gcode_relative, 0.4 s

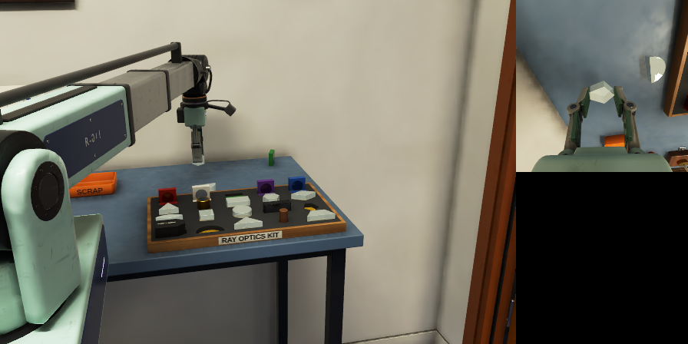R 345 792 73, 0 0 -100, -18 -98 0, 40. Base. Camera 235 -493 462, 20 92 -33, 98 -21 -2

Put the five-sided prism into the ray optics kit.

G91 G1 X51.4 Y-72.4 Z9.4 A0.2 B0.1 C2.3 S0.3
